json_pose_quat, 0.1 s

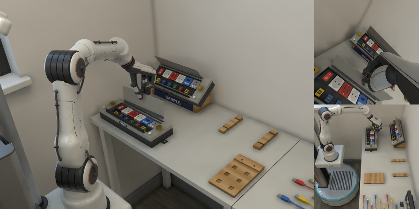R 583 254 143, -7 -9 -99, 100 4 -8, 0, tips 22 57 176, 34 76 178, 10 75 178, -15 61 79, -31 60 73. Base. Camera -303 -835 929, 57 64 -52, 71 -70 -8
{"arm": {"position": [0.583, 0.254, 0.143], "rotation": [0.003, 0.691, 0.721, -0.056], "gripper": 0.000, "thumb": [0.022, 0.057, 0.176], "index": [0.034, 0.076, 0.178], "middle": [0.010, 0.075, 0.178], "ring": [-0.015, 0.061, 0.079], "little": [-0.031, 0.060, 0.073]}, "base": [0.000, 0.000, 0.000]}

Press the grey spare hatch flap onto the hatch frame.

{"arm": {"position": [0.585, 0.254, 0.142], "rotation": [0.010, 0.691, 0.721, -0.051], "thumb": [0.023, 0.079, 0.168], "index": [0.031, 0.066, 0.174], "middle": [0.008, 0.061, 0.171], "ring": [-0.014, 0.060, 0.079], "little": [-0.031, 0.059, 0.073]}}
